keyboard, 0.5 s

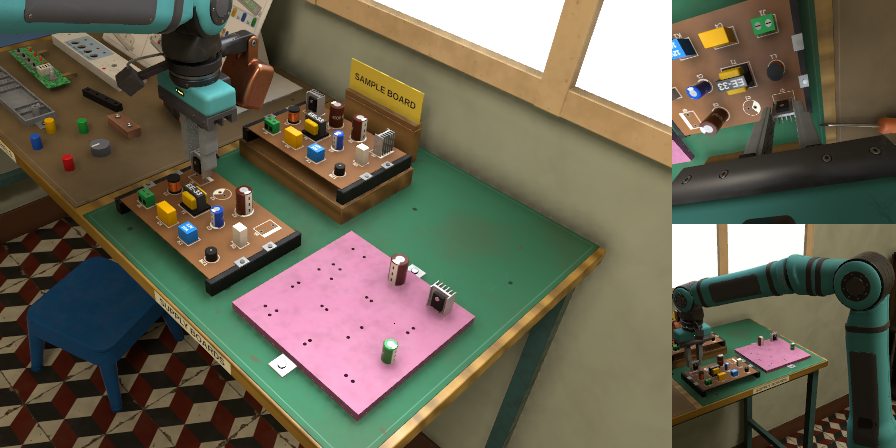R -153 511 757, 0 100 0, -71 0 71, 26. Camera 561, 4 63 77, 100 -7 0

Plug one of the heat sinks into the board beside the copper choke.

> f9 x26
